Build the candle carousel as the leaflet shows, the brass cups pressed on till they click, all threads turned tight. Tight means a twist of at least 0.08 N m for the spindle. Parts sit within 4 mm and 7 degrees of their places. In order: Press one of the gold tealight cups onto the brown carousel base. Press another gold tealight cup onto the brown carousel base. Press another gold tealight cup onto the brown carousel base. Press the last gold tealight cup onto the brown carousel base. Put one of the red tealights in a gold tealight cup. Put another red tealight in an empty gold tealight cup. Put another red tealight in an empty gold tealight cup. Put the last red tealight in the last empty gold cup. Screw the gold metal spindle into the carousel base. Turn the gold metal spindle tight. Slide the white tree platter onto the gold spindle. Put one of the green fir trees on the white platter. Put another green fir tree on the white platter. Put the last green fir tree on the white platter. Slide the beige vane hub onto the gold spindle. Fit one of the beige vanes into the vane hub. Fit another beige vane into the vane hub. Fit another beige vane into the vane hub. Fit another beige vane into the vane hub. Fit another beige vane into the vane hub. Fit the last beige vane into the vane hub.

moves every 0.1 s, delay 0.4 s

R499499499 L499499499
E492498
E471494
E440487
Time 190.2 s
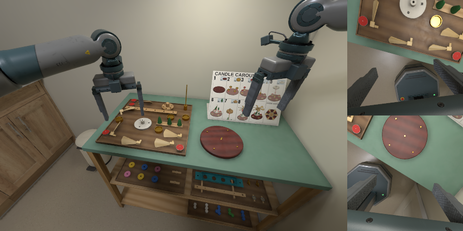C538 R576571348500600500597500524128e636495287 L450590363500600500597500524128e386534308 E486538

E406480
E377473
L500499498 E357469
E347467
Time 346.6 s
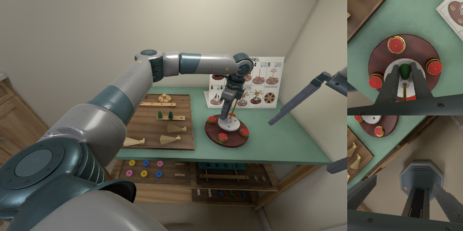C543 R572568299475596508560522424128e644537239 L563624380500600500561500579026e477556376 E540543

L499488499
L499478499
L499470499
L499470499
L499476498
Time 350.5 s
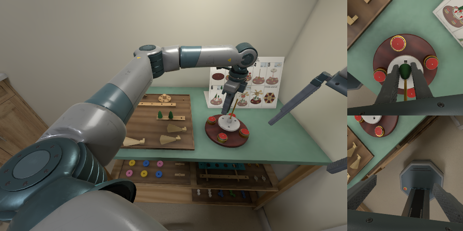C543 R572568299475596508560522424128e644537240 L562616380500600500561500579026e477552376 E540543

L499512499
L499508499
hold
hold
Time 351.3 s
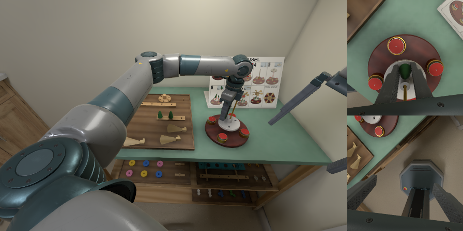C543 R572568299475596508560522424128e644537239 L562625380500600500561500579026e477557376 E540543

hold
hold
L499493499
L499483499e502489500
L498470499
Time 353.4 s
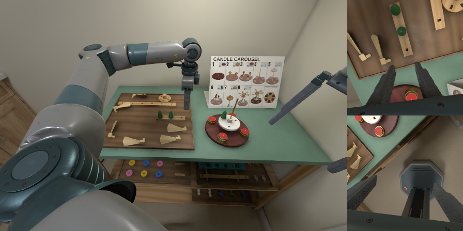C543 R572568299475596508560522423128e644537239 L516613389500600500516500599044e429551375 E540543

L491507501500497500500
hold
L499499499
hold
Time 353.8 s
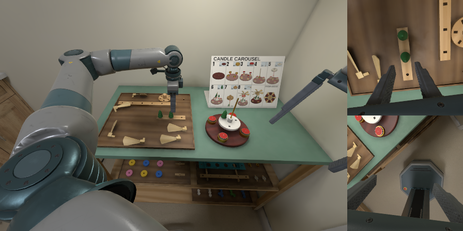C543 R572567299475596508560522424128e645536239 L498622393500600500498500600044e416554370 E540543

hold
hold
hold
L501499499
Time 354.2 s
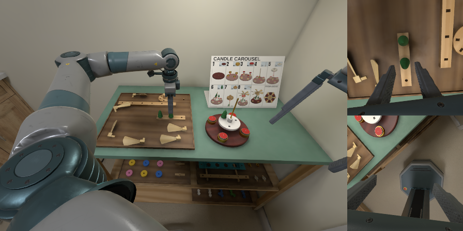C543 R572567299475596508560522423128e645536239 L495624394500600500496500600044e413555369 E540543

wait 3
L500507498
L501516498
L501526498
L501530498
L500527498
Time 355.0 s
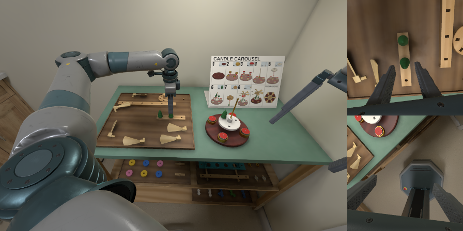C543 R572567299475596508560522423128e645536239 L495624394500600500496500600044e414555369 E540543

L500522498
L500513498
L500506498500500500460
L500500499500500500460
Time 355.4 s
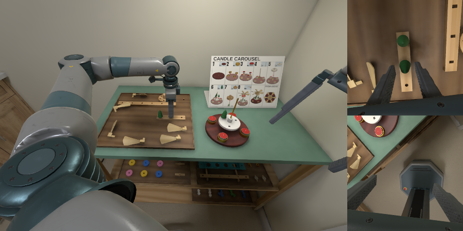C543 R572567299475596508560522423128e645536239 L496632394500600500496500600044e414557369 E540543

L500499499500500500463
hold
L500497498
L500489498
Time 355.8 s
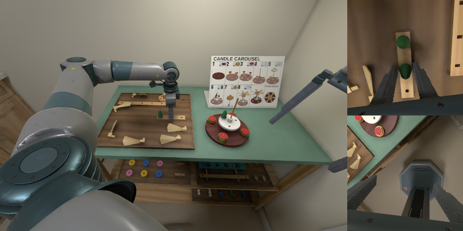C543 R572567299475596508560522423128e645536239 L495637393500600500496500600027e414560369 E540543

L501480496500499500500
L507472485500494500500
L513469471501488500500
L520470456500481500500e514489506
L527472449500478500500
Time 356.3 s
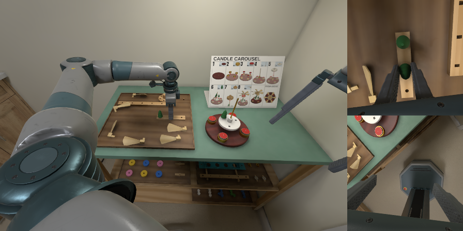C543 R572567299475596508560522423128e645536239 L495637393500600500496500600026e414559369 E540543

L535477448499476500500
L543481451499475500500
L551485457499473500500
L557487462500471500500
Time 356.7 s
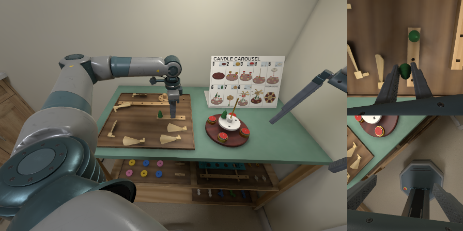C543 R572567299475596508560522423128e645536239 L499627386500600501484499599026e415557370 E540543

L560489467500471500500e568494513
L562491471500471500500e569494510
L564491477500470500500e571493506
L566491483500469499500e570494502
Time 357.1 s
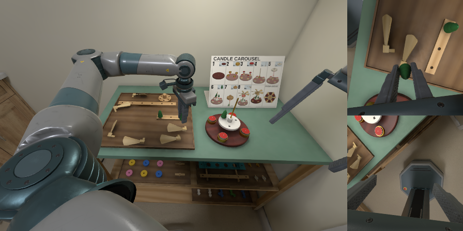C543 R572567299475596508560522424128e645536240 L512621370500600500457500590026e427554374 E540543

L567490492500470499500
L566490500500474499500
L560490509500478499500
L552491515501481499500
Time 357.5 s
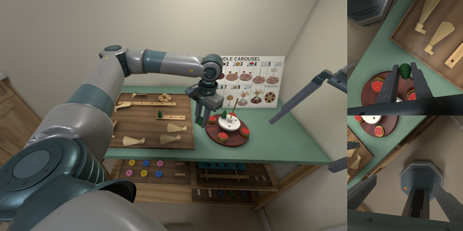C543 R572567299475596508560522423128e644536240 L533618361499600500429499571026e450552378 E540543

L538492516501484499500
L526494513501488499500
L514496508
hold
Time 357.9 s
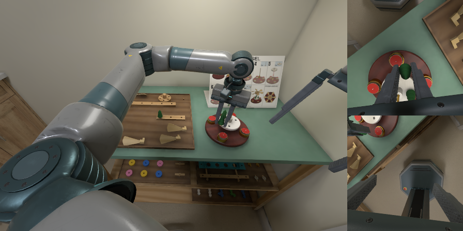C543 R572567299475596508560522423128e644536240 L554615360499600499411500545026e472550377 E540543

hold
L500499500
hold
hold
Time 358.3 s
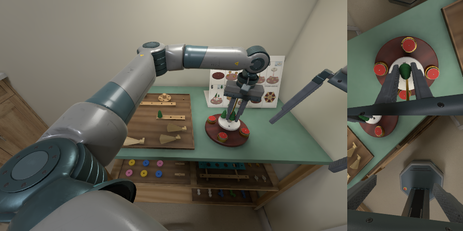C543 R572567299475596508560522423128e644536240 L565613364500600499405500530026e481549375 E540543

hold
L499499499
L498499499
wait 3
L500504499
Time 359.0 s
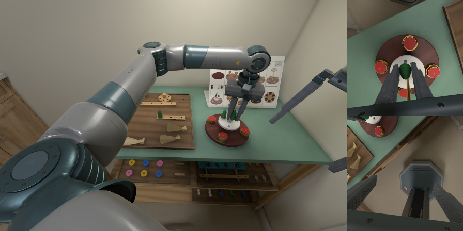C543 R572567299475596508560522424128e644536240 L566613365500600500405500530026e481549375 E540543

L500509499
L500514499
L499516499
L499516499
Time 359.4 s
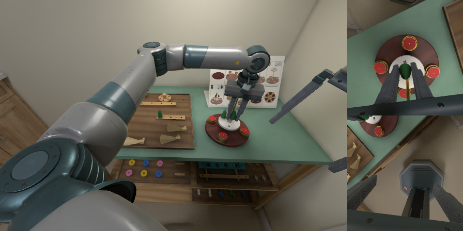C543 R572567299475596508560522424128e644536240 L566613365500600500405500530026e481549375 E540543

L499516499
L500514499
L500513499
L500511499
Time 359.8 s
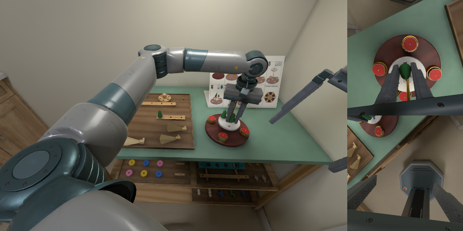C543 R572567299475596508560522423128e644536240 L566617365500600500405500530026e481551375 E540543

L499510499
L499506499
hold
hold
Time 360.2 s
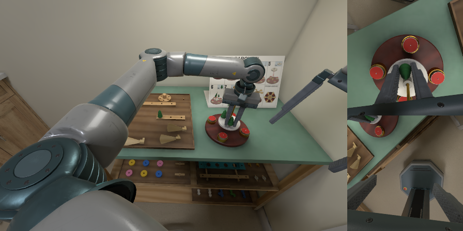C543 R572567299475596508560522424128e644536240 L566622365500600500405500530026e481554375 E540543

hold
hold
L500499499500500500513
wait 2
L499499499
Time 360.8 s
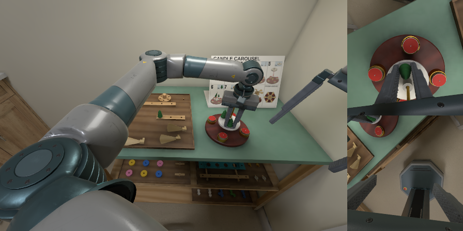C543 R572567299475596508560522424128e644536240 L566625365500600500405500530026e481556375 E540543

L499497499
L499489499
L499479499
L500467499
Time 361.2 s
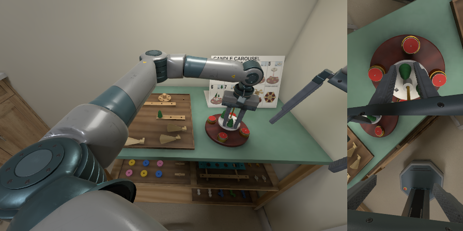C543 R572567299475596508560522424128e644536240 L566625365500600500405500530039e481556375 E540543

L498459500
L490455502500504500500
L478458507500508500505
L462474512500513500500
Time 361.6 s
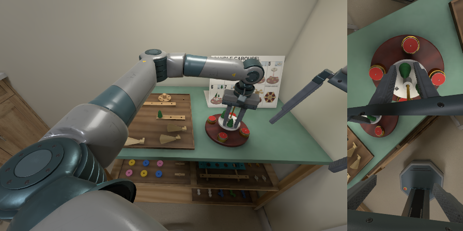C543 R572567299475596508560522423128e644536239 L566622365500600500405500530039e481554375 E540543

L449491517500517500500e454495507
L441503519500520501500
L438506520500522501500
L437506520500525500500
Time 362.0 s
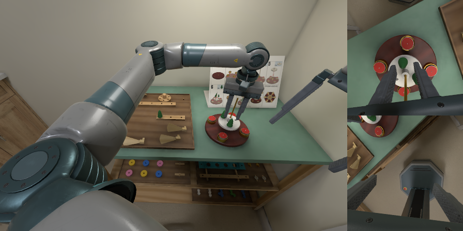C543 R572567299475596508560522424128e644536240 L563609366500600500406500534044e478547376 E540543

L437505520500527500500
L437505520500527500500
L437504520500527501500
L437505519500527501500
